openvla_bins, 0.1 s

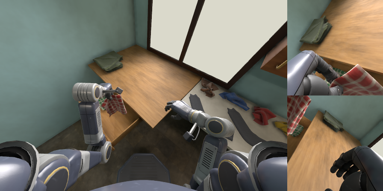R 149 99 538, -19 36 91, -54 -82 21, 31, tips 15 24 124, 21 70 125, 4 70 125, -13 70 121, -28 72 109. L -194 10 570, -1 56 83, 8 83 -56, 0, tips 15 -38 124, 21 -52 126, 8 -53 126, -13 -48 122, -28 -49 109. Base. Head 0 52. Camera 1408, 0 -62 -79

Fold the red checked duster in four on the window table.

128 128 128 128 128 128 85 128 128 128 128 128 128 128 128 128 128 128 128 128 128 128 128 130 127 128 136 137 0 128 128 128 128 128 128 128 128 128 128 128 128 128 128 128 128 128 128 128 128
